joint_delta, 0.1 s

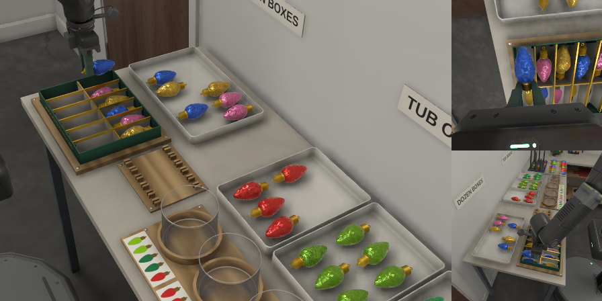R joints -35 48 97 0 35 35, 469 205 850, 0 0 -100, 1 -100 0, 19. Torso joints 490. Base. Camera 54 -1092 1722, 42 63 -66, 85 -53 4

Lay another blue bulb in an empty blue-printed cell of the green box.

R498506505502491500498 B500500500
